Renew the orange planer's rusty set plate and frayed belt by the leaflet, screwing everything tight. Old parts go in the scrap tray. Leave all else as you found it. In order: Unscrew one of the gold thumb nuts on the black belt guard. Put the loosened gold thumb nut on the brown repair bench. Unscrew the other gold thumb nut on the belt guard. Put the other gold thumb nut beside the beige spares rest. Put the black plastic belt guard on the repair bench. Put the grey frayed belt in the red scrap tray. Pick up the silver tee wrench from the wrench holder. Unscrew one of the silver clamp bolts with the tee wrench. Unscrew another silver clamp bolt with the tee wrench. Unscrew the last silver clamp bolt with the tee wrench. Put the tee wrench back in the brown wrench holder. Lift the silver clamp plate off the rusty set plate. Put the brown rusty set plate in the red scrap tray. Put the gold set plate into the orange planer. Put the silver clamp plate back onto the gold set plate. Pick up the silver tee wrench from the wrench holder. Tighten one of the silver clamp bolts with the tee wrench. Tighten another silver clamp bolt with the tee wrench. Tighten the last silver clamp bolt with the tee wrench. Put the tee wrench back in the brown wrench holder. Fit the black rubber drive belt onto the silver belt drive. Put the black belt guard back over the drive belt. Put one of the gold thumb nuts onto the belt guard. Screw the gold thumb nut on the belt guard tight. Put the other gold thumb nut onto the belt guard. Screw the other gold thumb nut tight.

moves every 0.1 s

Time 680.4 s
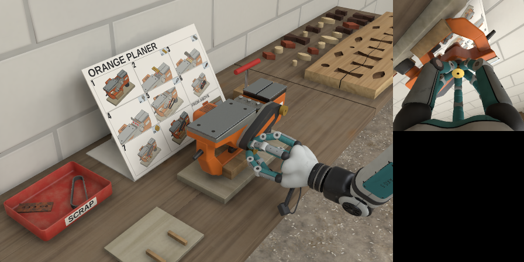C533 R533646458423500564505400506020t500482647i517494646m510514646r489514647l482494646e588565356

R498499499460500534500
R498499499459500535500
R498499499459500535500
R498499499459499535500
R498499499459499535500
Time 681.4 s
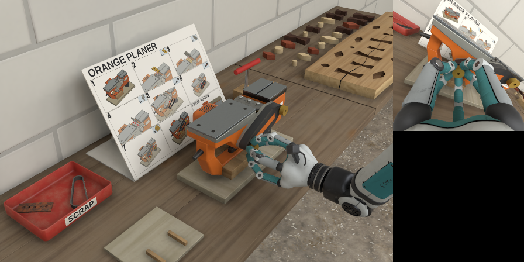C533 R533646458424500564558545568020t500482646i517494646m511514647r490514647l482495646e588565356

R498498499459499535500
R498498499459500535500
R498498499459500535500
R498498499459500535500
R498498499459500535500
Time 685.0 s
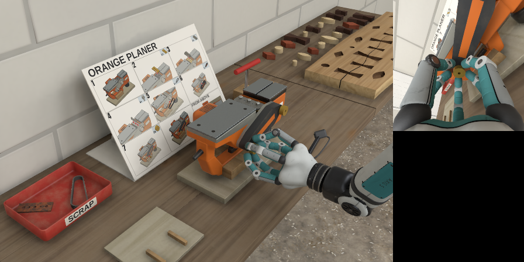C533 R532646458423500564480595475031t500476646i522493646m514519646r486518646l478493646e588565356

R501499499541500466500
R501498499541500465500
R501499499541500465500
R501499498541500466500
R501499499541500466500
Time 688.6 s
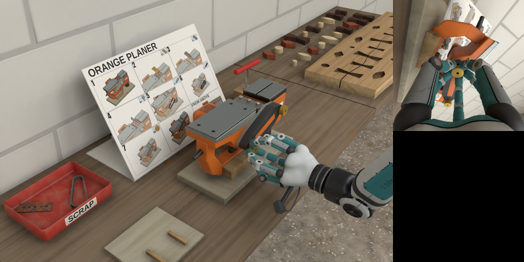C533 R533646457423500564525408530024t500479647i517494647m511515647r489517647l479494647e588565356

R501500499460500534500t500513494i486505491m489486491r511483490l518505491
R500500499460500534500t500513493i484506490m489485489r511481488l519506489
R500500499460500534500t500512494m488486489l518505490
R500500498459499535500
R500500498459499535500r508481489
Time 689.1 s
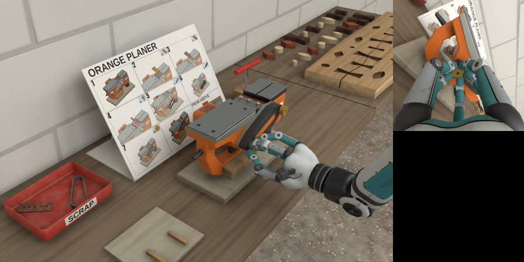C533 R533646458423500564564491576020t500482646i515494645m511513646r492517647l481495646e588565356

R500500498460500534500i485506491
R500500498460500534500
R500500498459500534500
R500500497459499534500
R499500497460500534500
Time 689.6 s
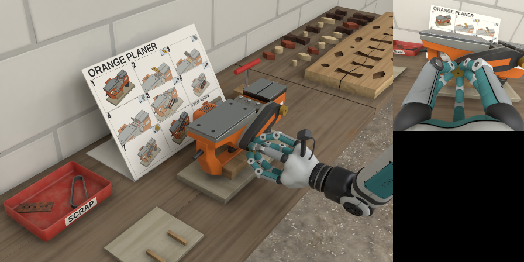C533 R533646458423500564545571554020t500482646i516494646m511513646r492517647l481495646e588565356

R499500497460500535500
R499499497460500535500m487487490r507480489l517504491
R499499497460499534500
R499499497460499534500
R499498497460500534500
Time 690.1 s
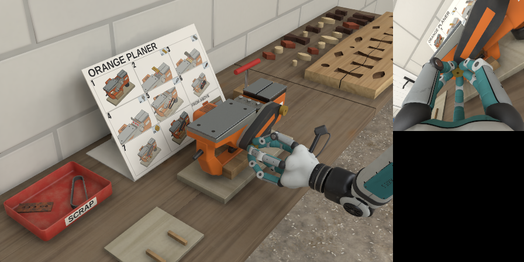C533 R533646458423500564481596478020t500482646i516494646m511512646r491516647l482494646e588565356

R499498497460500534500
R499498497460500534500
R499497497460500535500
R499497497460500535500
R499497498460499534500
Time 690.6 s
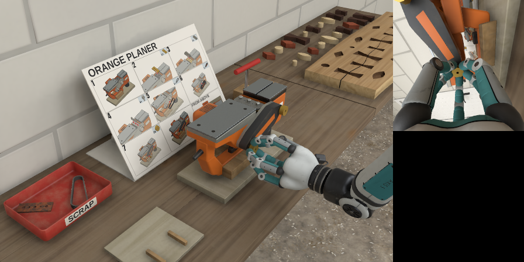C533 R533646458424500564438529427019t500481647i516494646m511512646r491516646l481494646e588565356

R500497498460499534500t501513493i486507491m487489490r507481489l517505490
R500497498461500533500
R500497498464500531500
R500497499476500520500
R501497499490500508500
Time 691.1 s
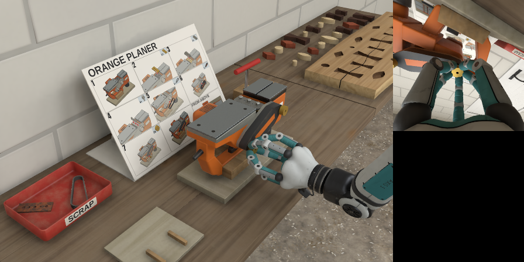C533 R533646458423500564444451433019t500481647i515494646m510512646r491515647l481493646e588565356

Rt501512493i488506493m489490492r506483490l516506491
R501498499t501511494i490505494m491492494r505485492l513505493
R501498499501500500500t501510495i491505495m491493494r504486493l512505494
Rt501510495
Rt500506497i494503497m495495496r503491496l507503496
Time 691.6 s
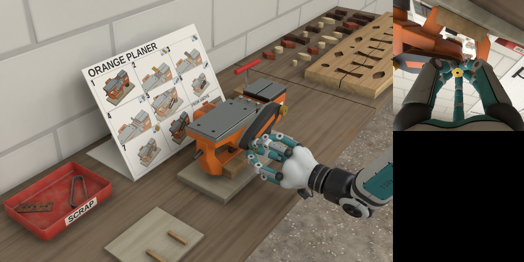C533 R533646458423500564446447435020t500481647i516494646m510513646r490515647l481493647e588565356

R501498499501500499500t500501499i499500499m499499499r501498499l501500499
R500498499502500499500t500499500i500500499m501500500r500500499l499500500
R500498499502500499500i500500499r500501500
R500498499504500496500t500500499i500500499m500501500r499501500l499500500
R501499499511500491500t500499500i501500500l499500500
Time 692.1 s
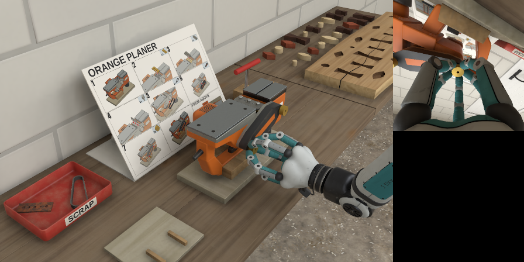C533 R533646458423500564443453432024t500478647i519493646m512514646r490517647l480493647e588565356

R501499499519500485500t500498500i502499500m501503500r498502500l497499500
R500499499526500478500t500498500l498499500
R500499499533500472500l499500500
R500499499538500468500
R501500499540500466500
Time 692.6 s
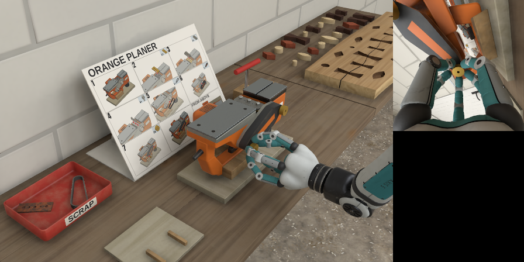C533 R533646458423500564438525426029t500476647i520492646m513516646r488519647l478492647e588565356

R501499499541500466500t500501500
R501499499541500466500r499501500
R500499499541500466500i501500500m501502500
R500499499541500465500
R500499499541500465500r499500500
